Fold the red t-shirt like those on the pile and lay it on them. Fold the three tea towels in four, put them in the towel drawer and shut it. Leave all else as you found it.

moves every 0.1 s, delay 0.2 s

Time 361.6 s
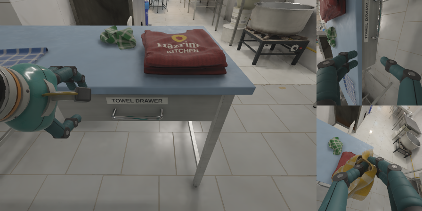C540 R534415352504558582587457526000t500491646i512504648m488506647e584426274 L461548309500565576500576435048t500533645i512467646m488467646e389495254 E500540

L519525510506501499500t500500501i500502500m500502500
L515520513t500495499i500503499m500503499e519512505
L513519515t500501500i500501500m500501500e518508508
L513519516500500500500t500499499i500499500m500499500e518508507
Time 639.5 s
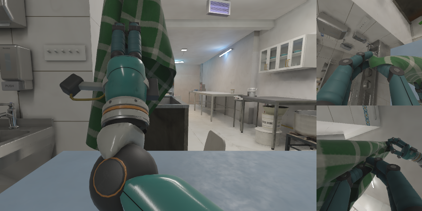C507 R488477318490419558518441421000t500496646i512501646m488505648e552546244 L484415327437536569557581510000t500507646i512500647m488497646e457418257 E500507

R506499490498488503500 L498502499499502500500e495495496
R506500491498488503500 L498503500498502500500e495496497
R506498490498488503500m500478488 L499502499498502501500e496496496
R505498490498488502500 L499502499498502501500e495496496
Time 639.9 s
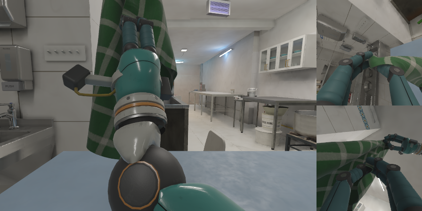C506 R491477314483421559534439428000t500496646i512501646m488505647e559549241 L484417326439536570557582507000t500507646i512500647m488497646e455415255 E500507

R506498490498488502500 L498502498499503501500e494495496
R506499491497488503500 L497504499498503501500e493496496
R506496491497488504500 L498501498498503501500e494494494
R506500492497488503500 L498504499498503501500
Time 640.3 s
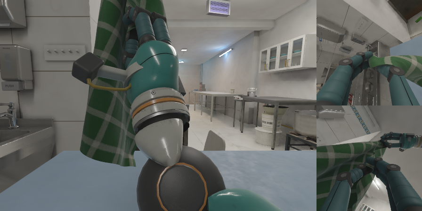C507 R493476310475423558549438439000t500497646i512501646m488505647e566550239 L483418325441537572555583503000t500507646i512500647m488497646e452413253 E500507

R507499493497488503500 L498504498498503501500e493496496
R507496493496488504500 L498501497498503501500e494493492
R507498492496488504500 L498503498498503501500
R506501493495488504500 L498507499497503501500e493497496
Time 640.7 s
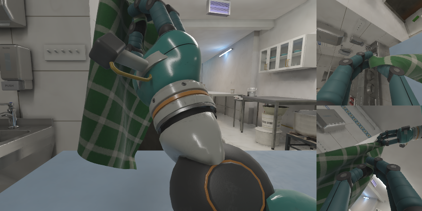C507 R496475306468424557562438453000t500497646i512501646m488504647e573550238 L482418324444538574554584498000t500507646i512500647m488497646e449411251 E500507

R507498495495487504500 L498503498498504501500
R508497495494487504500 L497502498498504501500
R508499495493487505500t500525484 L497505499497504501500
R508498495493487505500 L498504498497503502500
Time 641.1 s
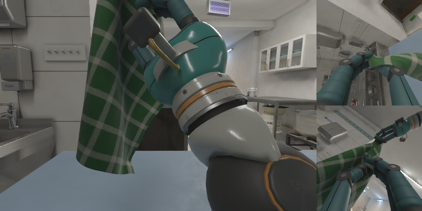C507 R499475303462427557574439471000t500498645i512501646m488504647e579550237 L481420324447539575552585492000t500507646i512500647m488496646e446409249 E500507

R508498497492487505500e515497498 L497504498498503502500
R509499500491487505500e516496499 L497505499498504502500
R509498499491486505500 L497504499497504501500
R509498497491486506500 L497503498497504501500
